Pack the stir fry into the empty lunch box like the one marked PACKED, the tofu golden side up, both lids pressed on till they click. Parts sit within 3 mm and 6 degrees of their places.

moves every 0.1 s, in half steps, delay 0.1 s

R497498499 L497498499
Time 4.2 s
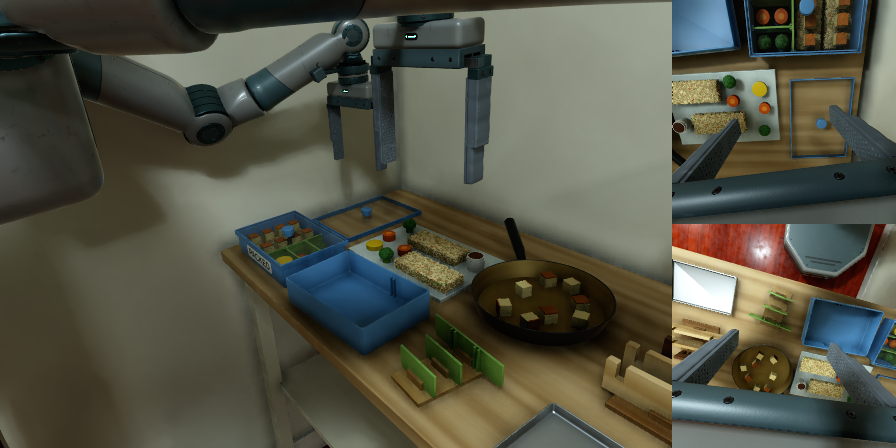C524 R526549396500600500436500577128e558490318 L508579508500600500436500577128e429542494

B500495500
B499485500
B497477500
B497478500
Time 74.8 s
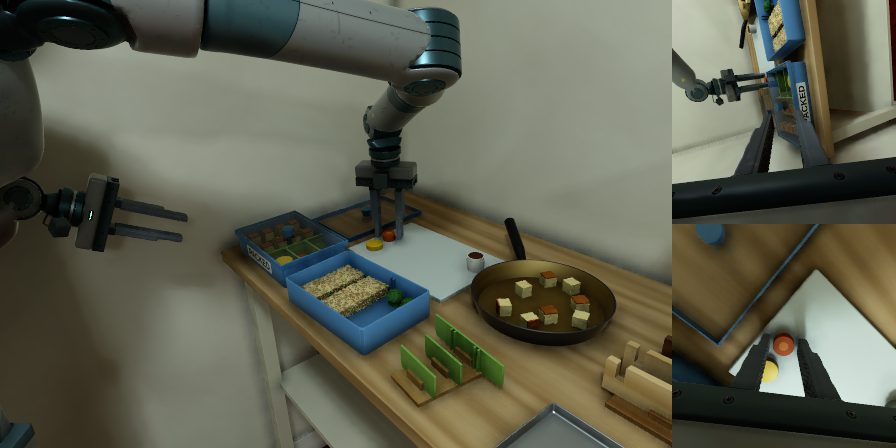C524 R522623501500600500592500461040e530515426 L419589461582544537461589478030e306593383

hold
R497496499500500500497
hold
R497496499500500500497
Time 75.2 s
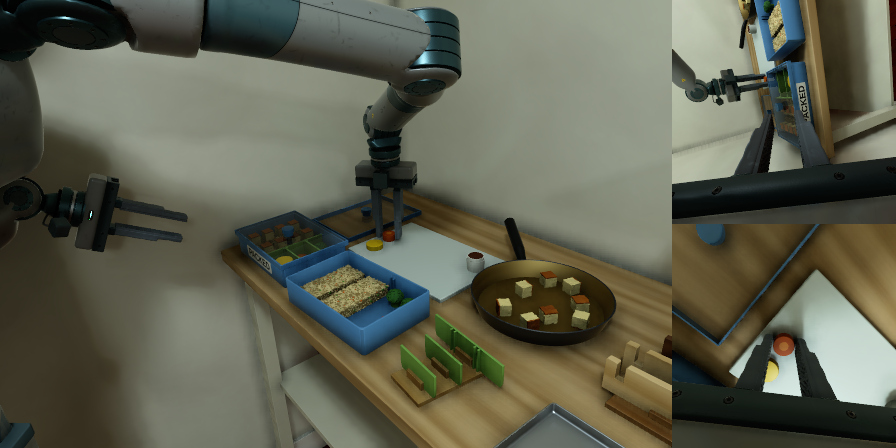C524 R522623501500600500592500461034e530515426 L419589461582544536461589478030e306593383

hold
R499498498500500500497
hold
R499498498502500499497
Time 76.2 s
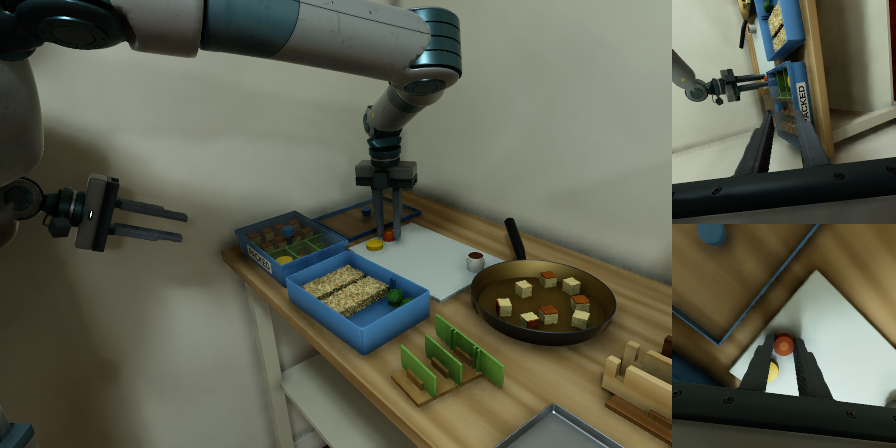C524 R522623501500600500592500461029e530515426 L419589461582544537461589478030e306593383

R496478497
R497456493500498500500
R492438470500488500500e525460468
R487436442500476500500
R481450409500464500500
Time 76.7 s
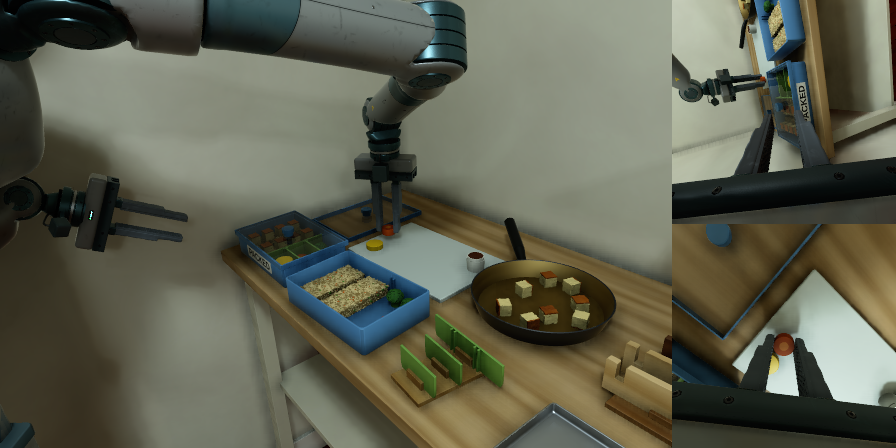C524 R521617500500600500593500463029e532512424 L419589461582544536461589478030e306593383

R477468391500458500500
R474482382500454500500
R472488378498452501500
R472488378498450501500
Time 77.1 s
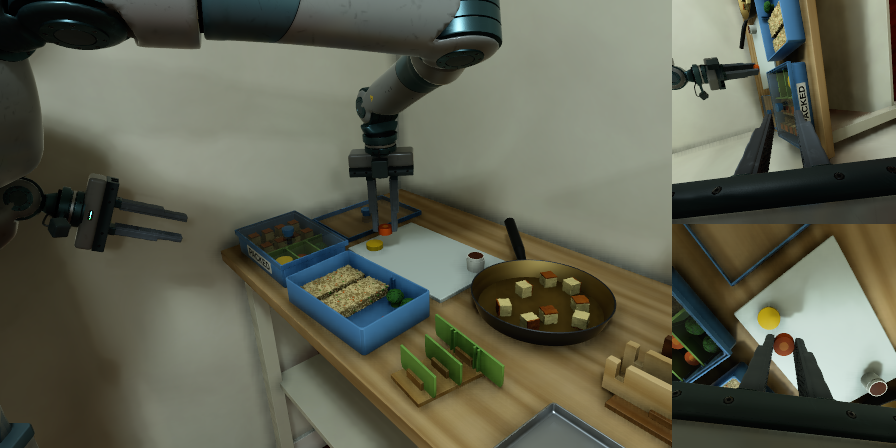C524 R518610483501600501599499486029e539505409 L419589460582544536461590478030e306593383

R472488378498450501500
R474486377498452501500
R474486377498452501500
R474486377498452501500
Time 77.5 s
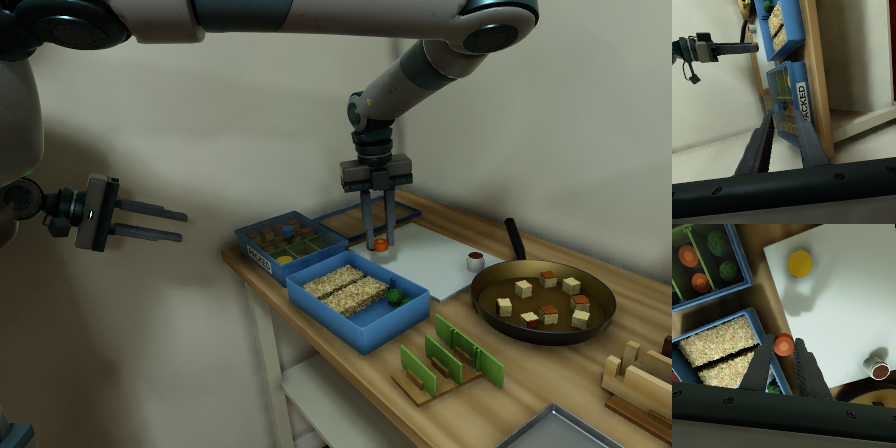C524 R513609461501600500599499517029e543499393 L419589461582544536461590478030e306593384

R472488378498452501500
R474490382499452503500
R475494388499456503500
R479506410498464501500
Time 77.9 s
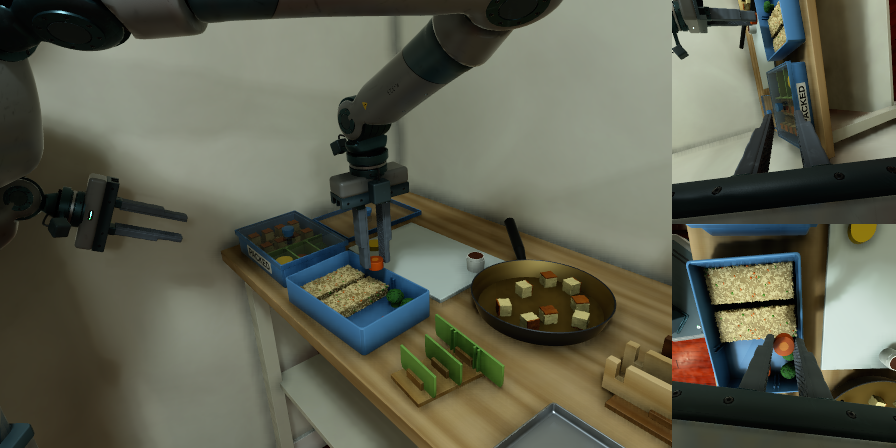C524 R509607440500600500589499545029e544491379 L419589461582544536461590478030e306593384

R485516436500476500500
R491516467500486500500
R495510485
hold
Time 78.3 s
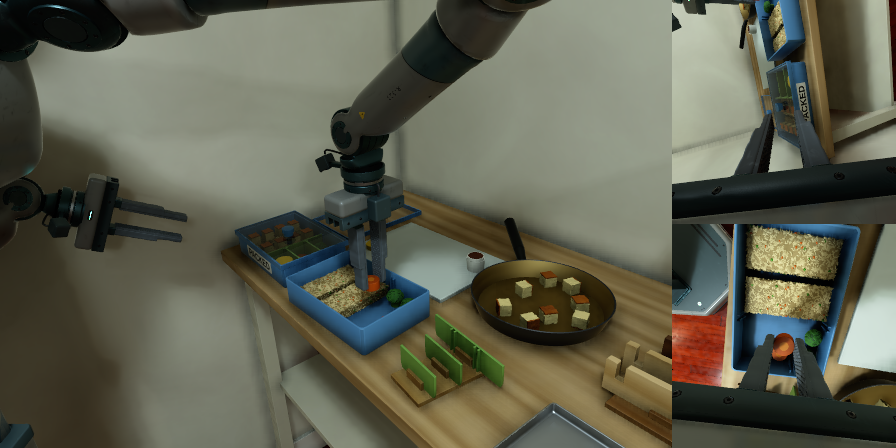C524 R506609427500600500580500560029e544487373 L419589461582544537461590478030e306593384

hold
hold
R499518498
R500538500
R497558499
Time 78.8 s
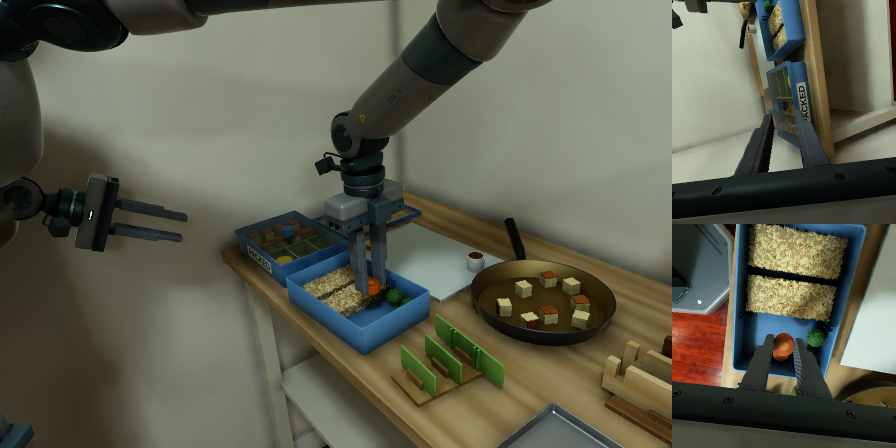C524 R506610427500600500579500561029e544488374 L419589461582544537461590478030e306593384

R497562499
R497556499500500500500
R499544498
R496526497
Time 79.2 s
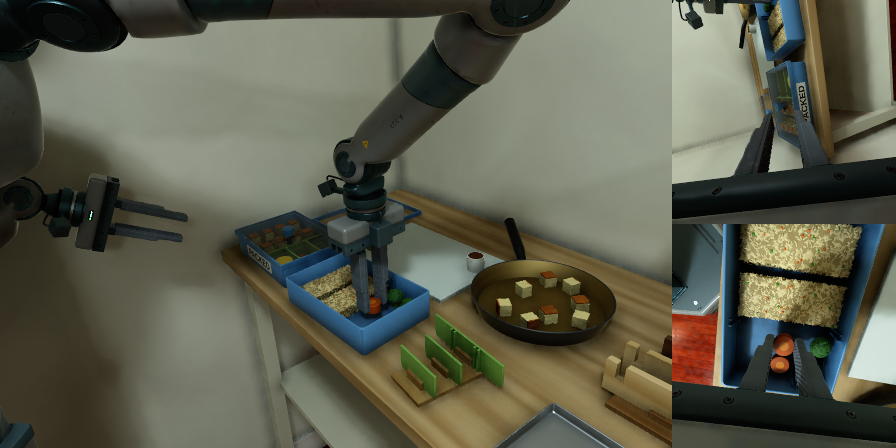C524 R507621427500600500580500561029e544494379 L419589461582545536461589478030e306593384

R498512496
hold
hold
hold
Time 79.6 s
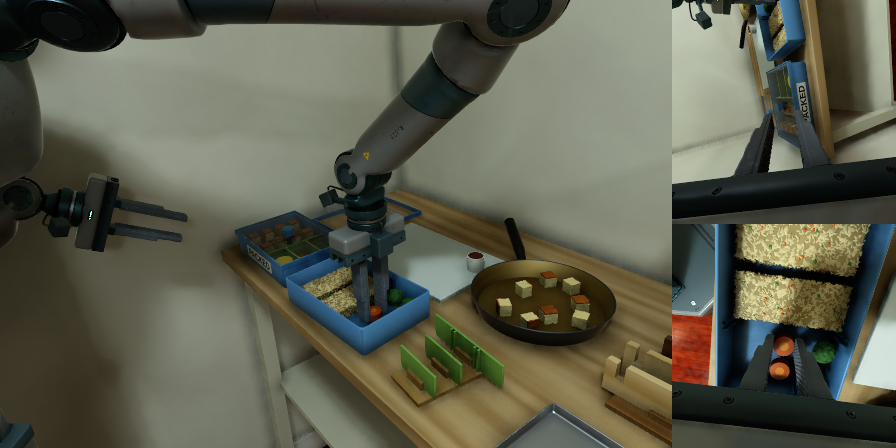C524 R506624427500600500580500561029e544496381 L419589461582544537461590478030e306593384

R497500499500500500506
hold
R497500499
hold
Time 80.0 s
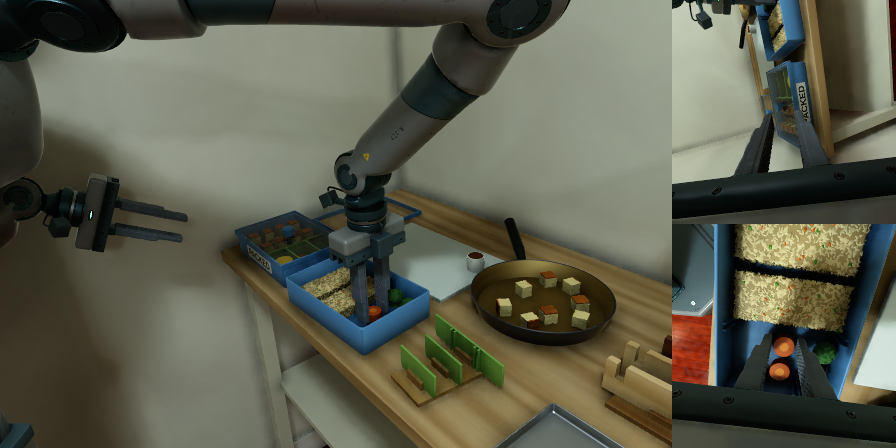C524 R506625427500600500580500561035e544496381 L419589461582545536461589478030e306593384

R498494496
R498474496
R500452496
R511426486500502500500
R528414471500506500497e500436427
